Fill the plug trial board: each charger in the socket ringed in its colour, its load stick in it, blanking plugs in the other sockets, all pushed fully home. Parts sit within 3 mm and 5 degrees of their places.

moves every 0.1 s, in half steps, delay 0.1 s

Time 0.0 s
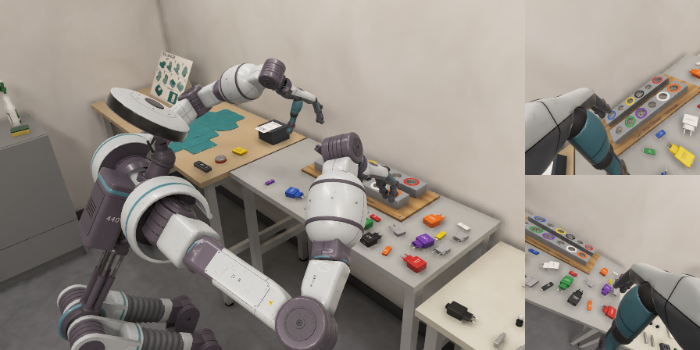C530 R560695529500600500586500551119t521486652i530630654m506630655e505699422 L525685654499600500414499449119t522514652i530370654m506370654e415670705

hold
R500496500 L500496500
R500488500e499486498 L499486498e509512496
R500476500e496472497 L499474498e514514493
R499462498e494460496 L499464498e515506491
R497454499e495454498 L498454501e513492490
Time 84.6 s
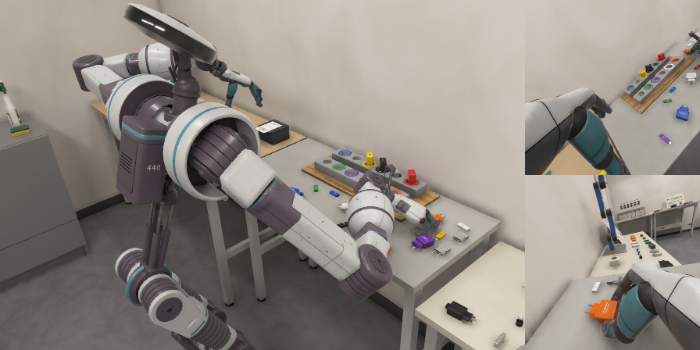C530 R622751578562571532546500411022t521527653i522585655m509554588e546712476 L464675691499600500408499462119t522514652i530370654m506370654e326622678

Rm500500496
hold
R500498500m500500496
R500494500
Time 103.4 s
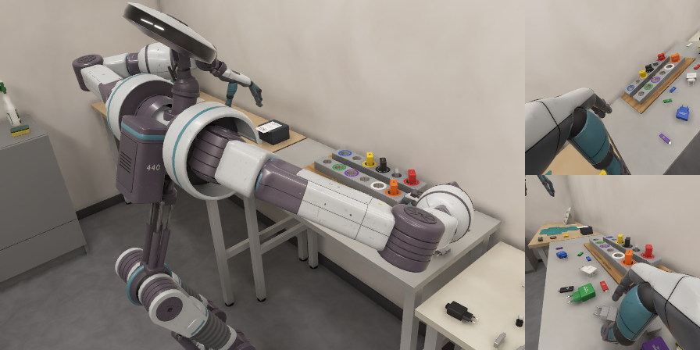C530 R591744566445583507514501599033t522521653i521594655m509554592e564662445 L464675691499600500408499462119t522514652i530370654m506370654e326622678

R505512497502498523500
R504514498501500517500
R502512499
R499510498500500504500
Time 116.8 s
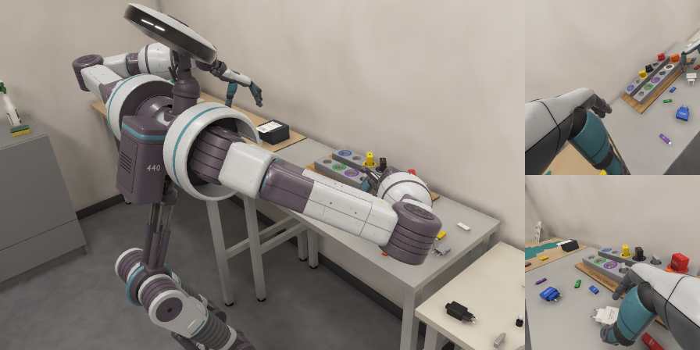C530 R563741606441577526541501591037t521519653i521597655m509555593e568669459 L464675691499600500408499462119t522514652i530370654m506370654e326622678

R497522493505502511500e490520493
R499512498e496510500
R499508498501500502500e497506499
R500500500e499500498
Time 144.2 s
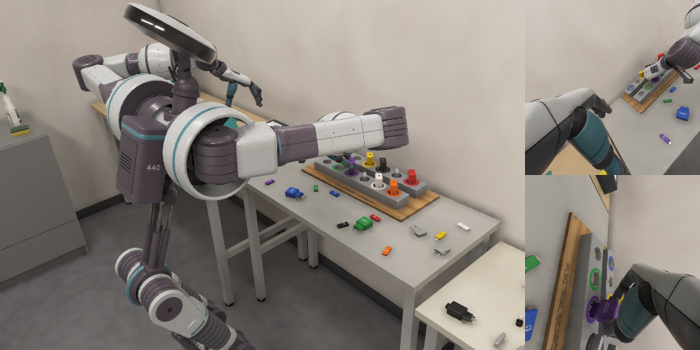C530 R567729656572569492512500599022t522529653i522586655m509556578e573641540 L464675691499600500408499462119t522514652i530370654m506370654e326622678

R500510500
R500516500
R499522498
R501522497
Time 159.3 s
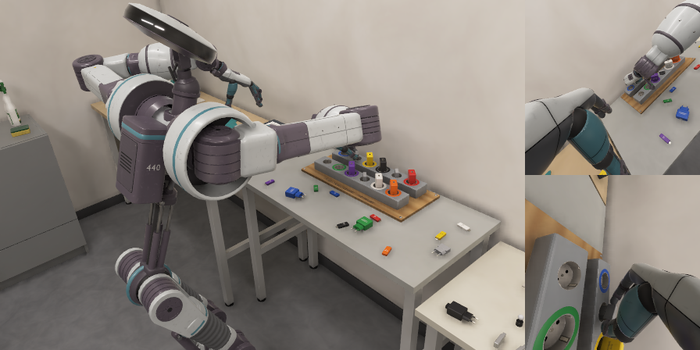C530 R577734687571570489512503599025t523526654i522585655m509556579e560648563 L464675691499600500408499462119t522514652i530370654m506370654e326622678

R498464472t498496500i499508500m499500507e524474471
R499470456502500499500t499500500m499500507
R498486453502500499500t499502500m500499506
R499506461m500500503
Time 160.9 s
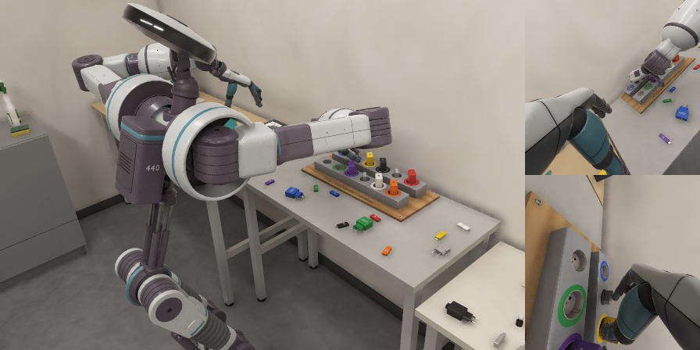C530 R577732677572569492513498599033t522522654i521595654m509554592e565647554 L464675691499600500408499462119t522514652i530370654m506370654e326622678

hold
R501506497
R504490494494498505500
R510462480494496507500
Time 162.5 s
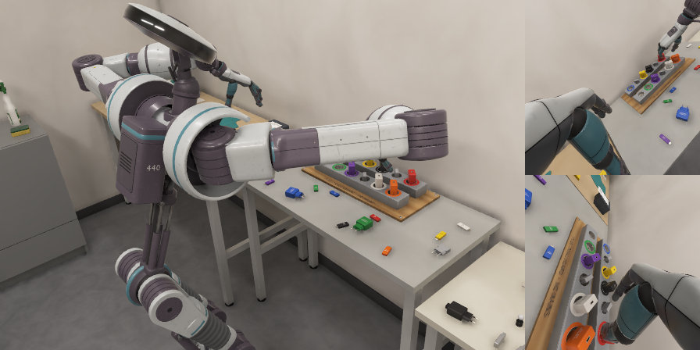C530 R597717620545589506484501599032t522522654i521594655m509554592e580622486 L464675691500600500408500462119t522514652i530370654m506370654e326621678

R539516395496486520500e487464425
R541512399495486518500e485498416
R540516397495486518500e483540407
R541518395495486518500
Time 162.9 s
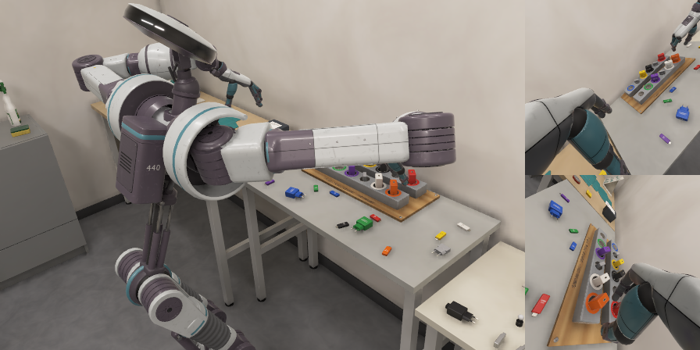C530 R603720602535593508475501597032t522522654i521594655m509554592e578619473 L464675692499600500408499462119t522514652i530370654m506370654e326622678

R544520391494484520500
R543524389493484519500
R543524389493484519500e479538441
R541528390493484519500e481526456
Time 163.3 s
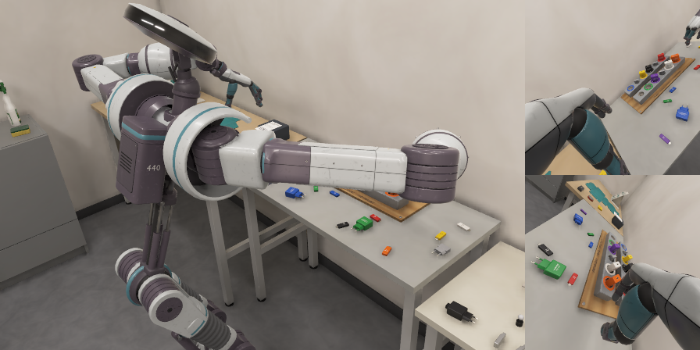C530 R611724580523597508464501593032t522522654i521594655m509554592e574629456 L465675691499600500408499462119t522514652i530370654m506370654e326622678

R544530391491484519500
R542534392491486518500
R541542395490486516500
R538546403492486515500e499520498
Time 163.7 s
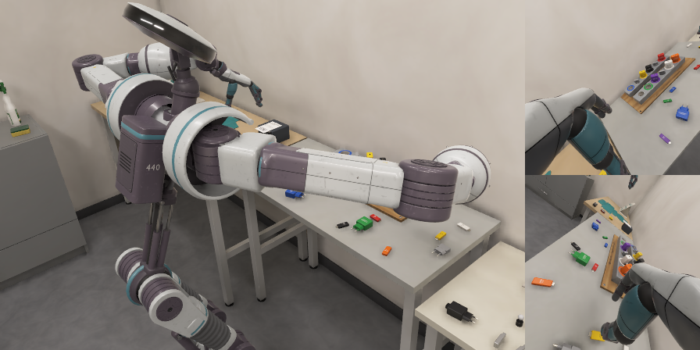C530 R620731556509599504453501588032t522522654i521594655m509554592e570636447 L464675691499600500408499462119t522514652i530370654m506370654e326621678

R534550413491488513500
R526552433492490511500
R520550453494494507500
R511544473495496504500
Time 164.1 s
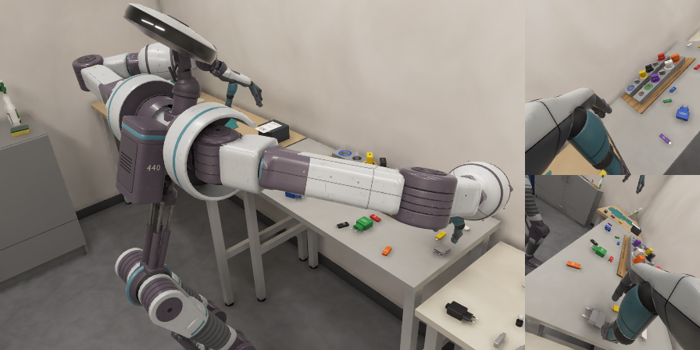C530 R624739543502600501447500585032t522522654i521594655m509554592e570639448 L464675691499600500408499462119t522514652i530370654m506370654e326622678

R505532487
R500518496
hold
hold
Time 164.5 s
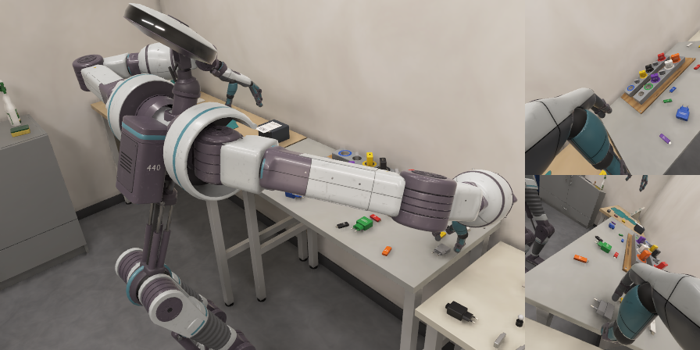C530 R625745540501600499446501584032t522522654i521594655m509554592e571642450 L465675691499600500408499462119t522514652i530370654m506370654e326622678

hold
hold
R497504508500498500500
R496508515500496500500
R494520516500496500500e506504517
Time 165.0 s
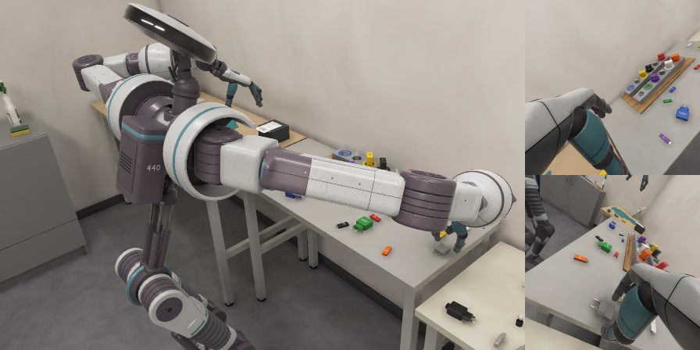C530 R625745541501600499446501584032t522522654i521594655m509554592e571642451 L464675691499600500408499462119t522514652i530370654m506370654e326622678

R495530509499496498500e506506517
R498530505
R501520502
R502510499
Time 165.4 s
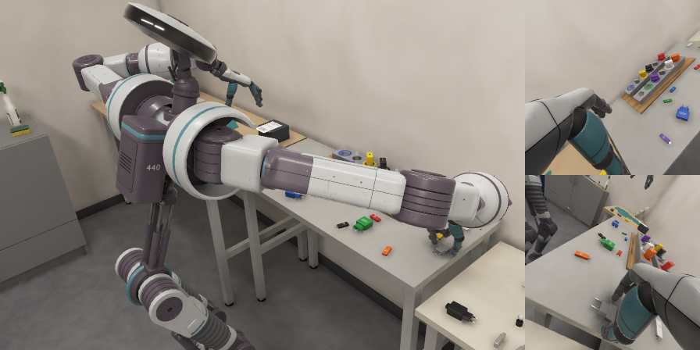C530 R624751543501600499444502583032t522522654i522594655m509554592e572644454 L464675691499600500408499462119t522514652i530370654m506370654e326622678

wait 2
R500504500500500500500
hold
Rt500504500i501496500
Rt500506500i501494500
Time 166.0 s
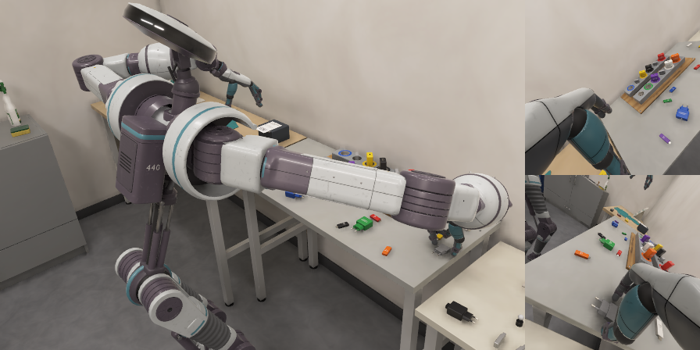C530 R624751543501600500444501583032t522522654i521594655m509554592e572644454 L464675691499600500408499462119t522514652i530370654m506370654e326622678

hold
Rt500505500i501494500
Rt500505500i501494500
Ri501494500
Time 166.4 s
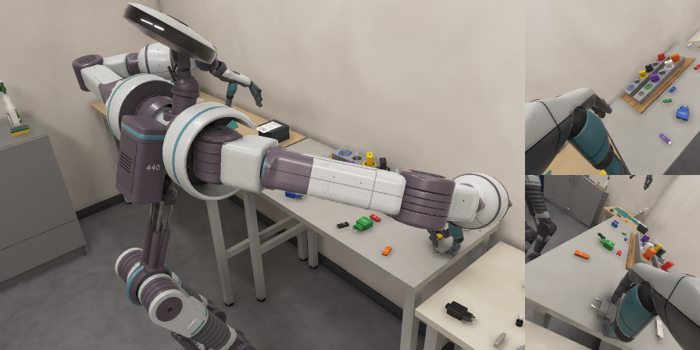C530 R624751543501600500444501583024t522528654i522590655m509554592e572644454 L464675691499600500408499462119t522514652i530370654m506370654e326622678

Rt500505500i501493500
Rt499505500i500493500
Rt499505500i500493500
Rt500503499i500494499
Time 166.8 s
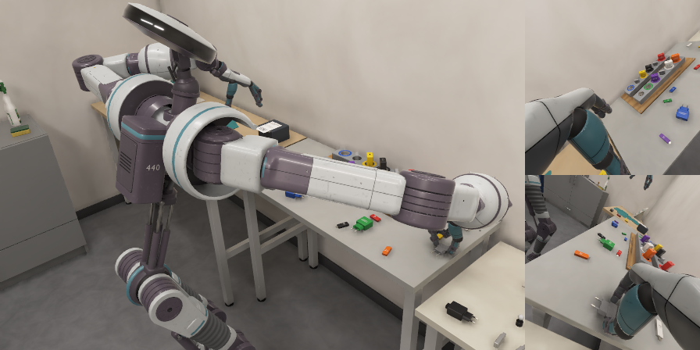C530 R624751543501600500444501583017t521533654i523586656m509554592e572644454 L464675691499600500408499462119t522514652i530370654m506370654e326622678

Rt502510497i502488497m500500497
Rt502517495i503481494m500499496
Rt502519494i503480494
Rt502520495m500500496
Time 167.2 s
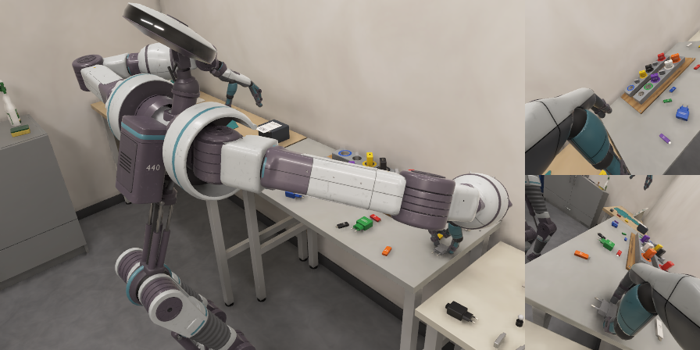C530 R624751543501600500444501583015t522533653i523584655m509554590e572644454 L464675691499600500408499462119t522514652i530370654m506370654e326622678

Ri503480495m500500496
Rm500500496
Rm500500496
hold
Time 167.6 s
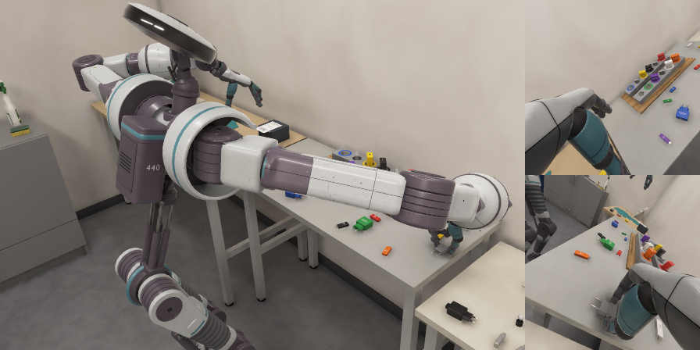C530 R624751543501600500444501583014t522534653i523583655m509554585e572644454 L464675691499600500408499462119t522514652i530370654m506370654e326622678

R500498500m500500496
R498490501500502500500
R494480505500508500500m500501497
R488472512500516500500
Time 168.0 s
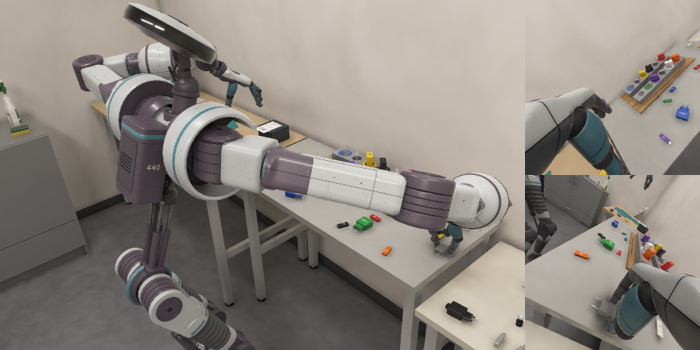C530 R624750543501600499444501583015t522534653i523583655m509554581e572644454 L464675691499600500408499462119t522514652i530370654m506370654e326622678

R479474521500524500500
R473478528502532499500
R471488531500536500500m500501499e488478470
R471492533500538500500e491476476
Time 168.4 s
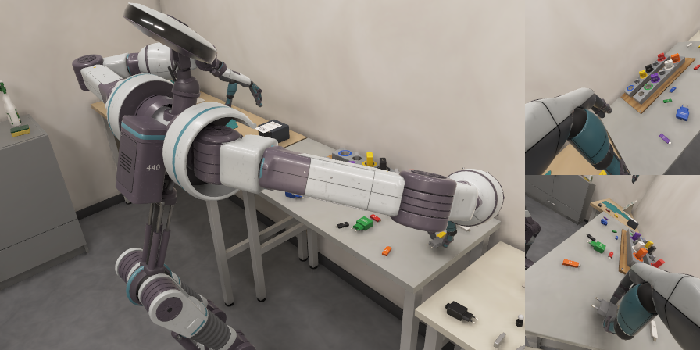C530 R621745547501600499458501591015t522534653i523583655m509555579e570641449 L464675691499600500408499462119t522514652i530370654m506370654e326622678

R470496534500540500500e492478479
R469498532502540499500e493482481
R468500535502540499500
R469502532502538499500
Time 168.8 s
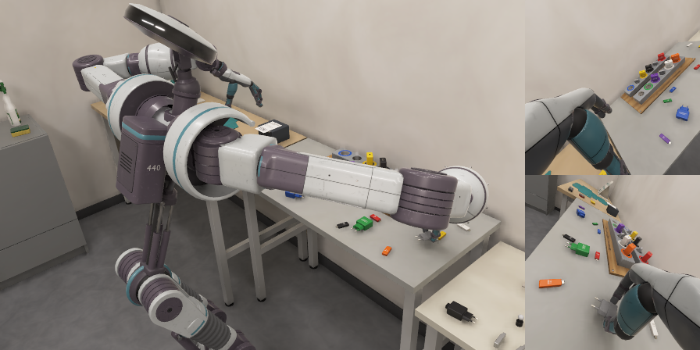C530 R614744554501600498487502599016t522534653i523583655m509556578e569635444 L464675691499600500408499462119t522514652i530370654m506370654e326622678

R469502532502538499500
R471504531502538499500e501484502
R471506531502536499500e502492504
R472508529500534500500e503502505
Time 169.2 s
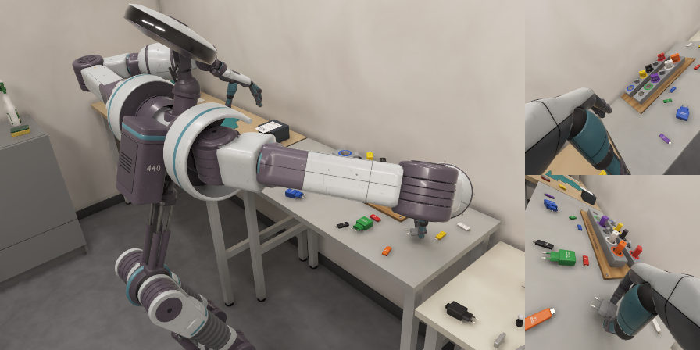C530 R608745561501600499514501599016t522534653i523583655m509556578e569632445 L464675691499600500408499462119t522514652i530370654m506370654e326622678

R473510528500532500500e503510505
R475512527500532500500
R478516524501528497500
R483518519501524497500
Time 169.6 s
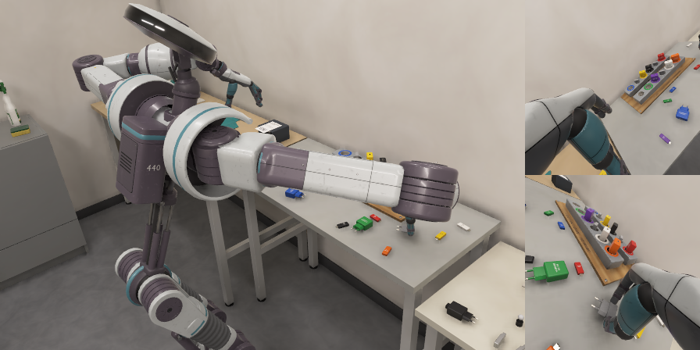C530 R602747566500600498536501593016t522534653i523583655m509556578e570635446 L464675691499600500408499462119t522514652i530370654m506370654e326622678

R489518514501518497500
R493518508500510500500
R497516504500504500500
hold
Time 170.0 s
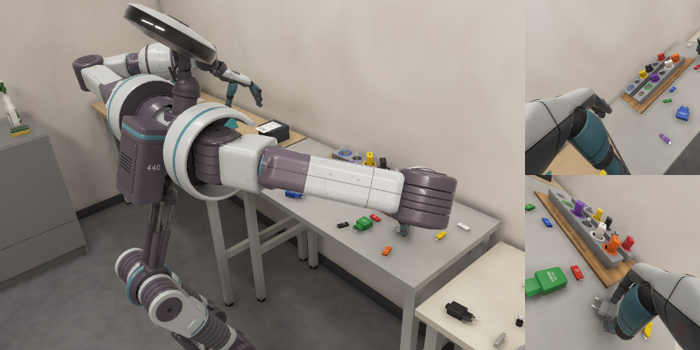C530 R600750569501600499545501589016t522534653i523583655m509556578e570639447 L464675691499600500408499462119t522514652i530370654m506370654e326622678

hold
R499504498
hold
hold
Rt501510498i502490498
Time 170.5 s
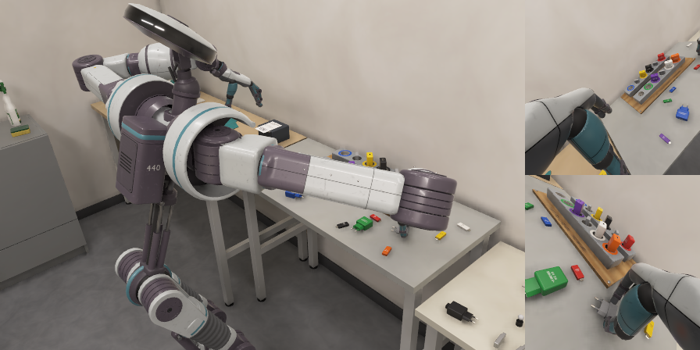C530 R600751569502600499546500589016t522533653i523583655m509556578e570639447 L464675691499600500408499462119t522514652i530370654m506370654e326622678

Rt500501500i500499500
Rt500499500i500501500
hold
Rt501500500i500501500
Rt501500500i500502500
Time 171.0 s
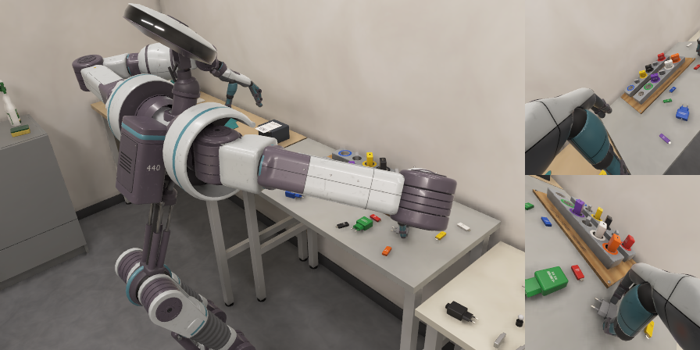C530 R600751569502600499546500589019t521531654i523584655m509556578e570639447 L464675691499600500408499462119t522514652i530370654m506370654e326622678

Rt500496500i499506500m500500501
Rt500492499i499510499m500499506
Rt500488499i498513499m500498509
Rt500492499i498512499m500498509
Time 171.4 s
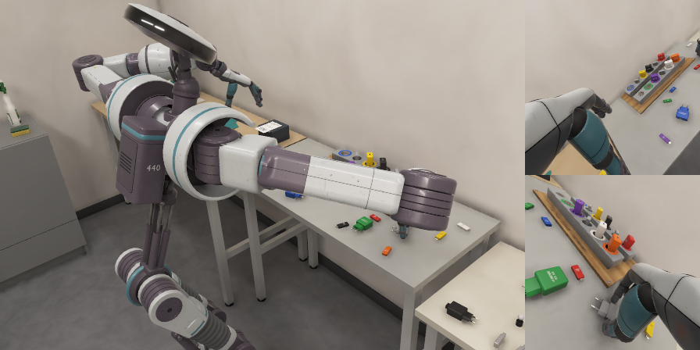C530 R600751569501600499546500589029t521524653i522592654m509554584e570640447 L464675691499600500408499462119t522514652i530370654m506370654e326622678

Rt500497500m500500507
Rt500501500m500501505
Rm500501504
Rt500507500i501496501m500500502
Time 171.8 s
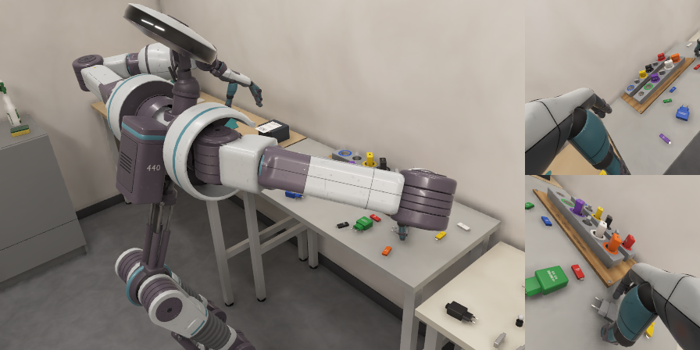C530 R600751569501600499546500589036t521521653i521600654m509554592e570639447 L464675691499600500408499462119t522514652i530370654m506370654e326622678

Rt501514499i502487500m500500498
Rt502521497i503479498m500499496
Rt502518496i503479496
Rt499489501i499506501m500500503
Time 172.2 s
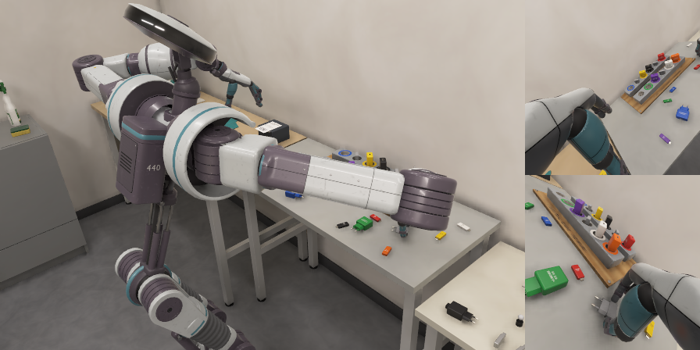C530 R600751569501600499546500589015t523535652i523586653m509554589e570640447 L464675691499600500408499462119t522514652i530370654m506370654e326622678

Rt498484502i498510502m500500503
Rt499483502i498512502
Rt499493501i498510501m500501501
Rt501500500
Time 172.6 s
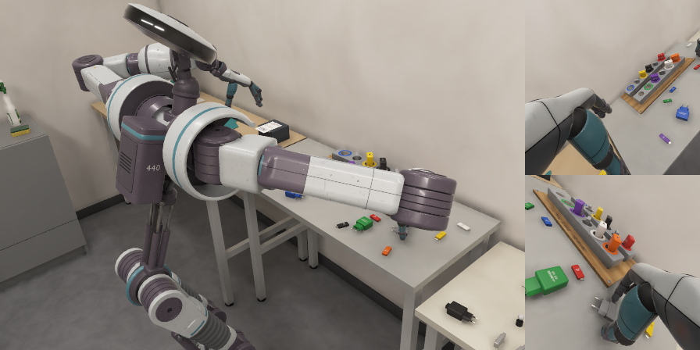C530 R600751569501600499546500589034t521519653i521594655m509554592e570639447 L464675691499600500408499462119t522514652i530370654m506370654e326622678

R500500500501500502500t500503500
R502494499502500504500
R503486496504500509500i500500499
R505480496508500518500i500496500
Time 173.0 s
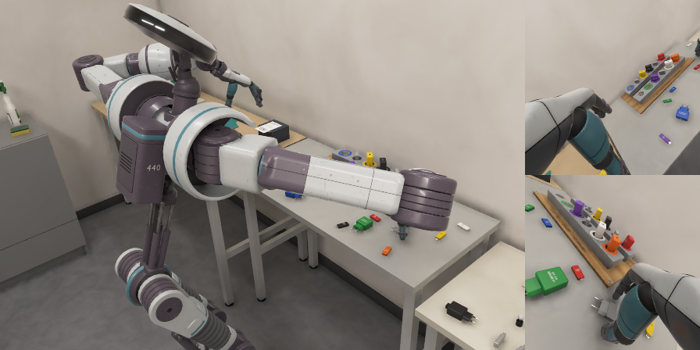C530 R600750569500600500546500589035t521521654i521599655m509555593e570639447 L464675691499600500408499462119t522514652i530370654m506370654e326622678

R504480494512500525500
R506486493514498529500i500496500
R507488492515498528500
R510490493515500528500e490526483
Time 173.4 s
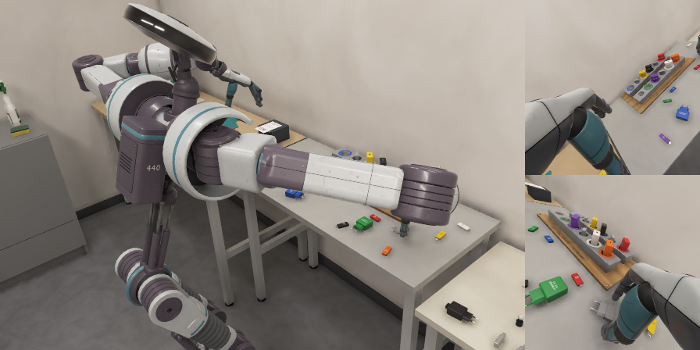C530 R600747568483598508545501589033t521522654i521595655m509555593e569635446 L464675691499600500408499462119t522514652i530370654m506370654e326622678

R508492489516500530500e485548476
R506494489517500532500e484554479
R507494490517498532500
R506500493515498528500
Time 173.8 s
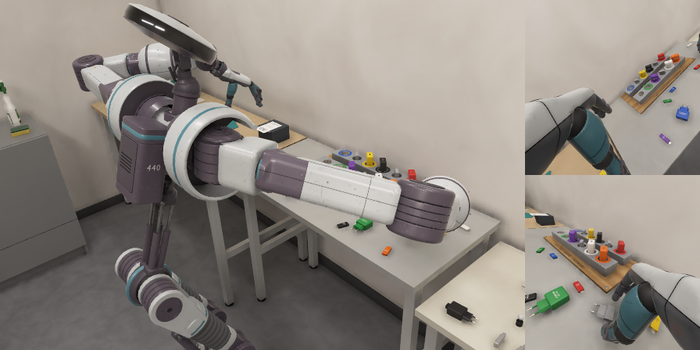C530 R601745566463591518545500590033t521522654i521594655m509555593e567642442 L464675691499600500408499462119t522514652i530370654m506370654e326622678

R505506496513500523500
R503510496508500516500
R501512497504500509500
R499510498503500505500
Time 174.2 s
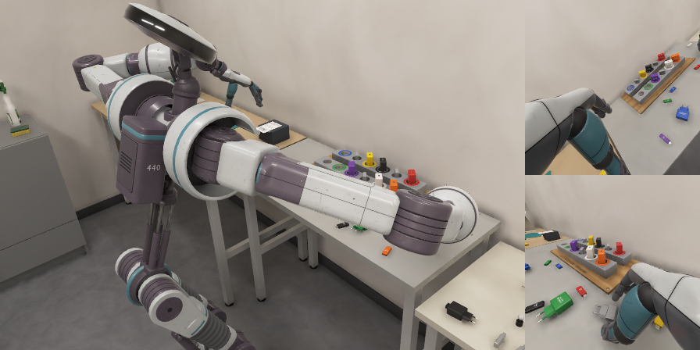C530 R601745566451584524544500590033t521522654i521594655m509555593e566649442 L464675691499600500408499462119t522514652i530370654m506370654e326622678

hold
hold
hold
R500502500
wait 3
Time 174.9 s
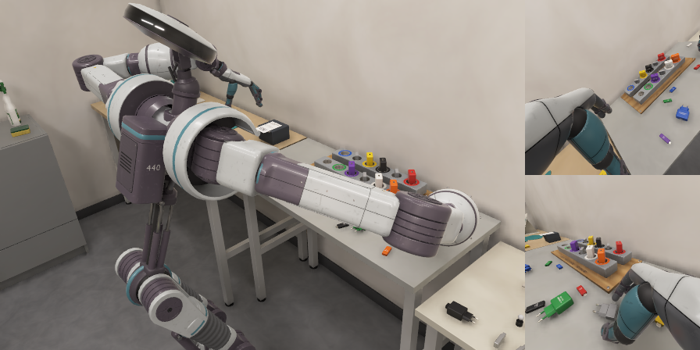C530 R601747565449583525544500590033t521522654i521594655m509555593e566651442 L464675691499600500408499462119t522514652i530370654m506370654e326622678

R503502507
R504506514500498500500
R505516515
R505528511500498500500
R503528505500498500500
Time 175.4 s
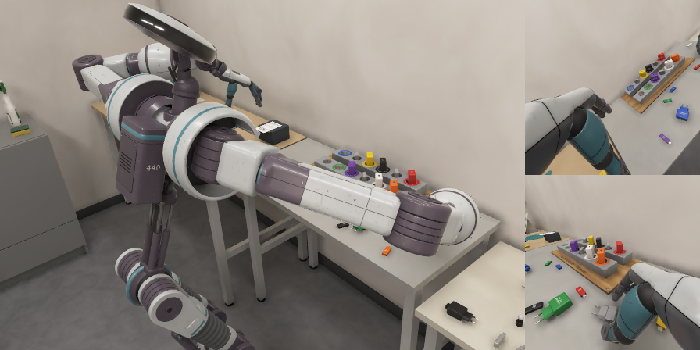C530 R602748567449583524543500590033t521522654i521594655m509555593e567652445 L464675691499600500408499462119t522514652i530370654m506370654e326622678

R501520502
hold
hold
hold
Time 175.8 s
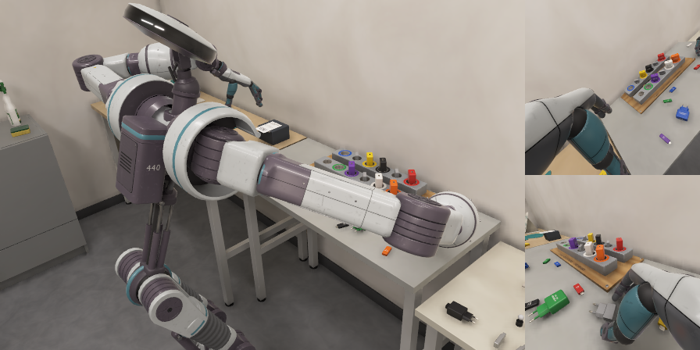C530 R602751568449582524542500591033t522521654i521594655m509555593e567654447 L464675691499600500408499462119t522514652i530370654m506370654e326622678

hold
Rt499504500i501496500
Rt499505500i501495500
hold
Rt498506500i500495500
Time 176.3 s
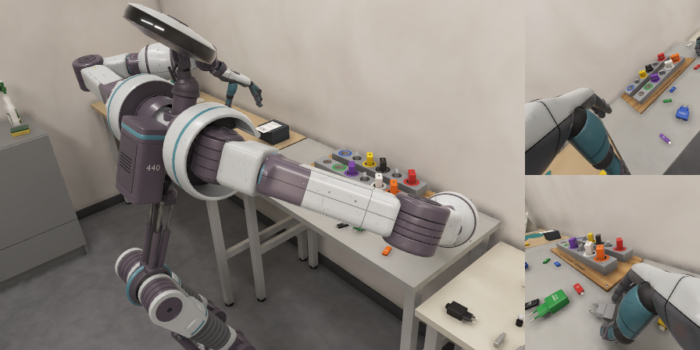C530 R602751568449583524542500591031t523522654i522592655m509555593e567654447 L464675691499600500408499462119t522514652i530370654m506370654e326622678

Ri500495500
Rt498506499i500495500
Rt498507499i500494500
Ri500494500
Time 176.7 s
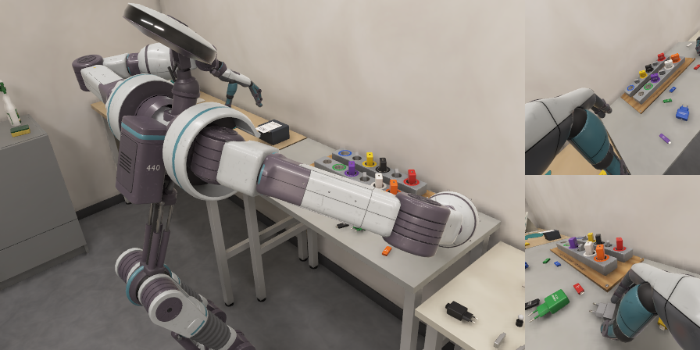C530 R602751568449583524542500591025t523526654i522587655m509555592e567654447 L464675691499600500408499462119t522514652i530370654m506370654e326622678

Rt498505500i500494500
Rt499504500i501494500
Rt499506499i501493498m500500499
Rt499513497i502486496m500500496
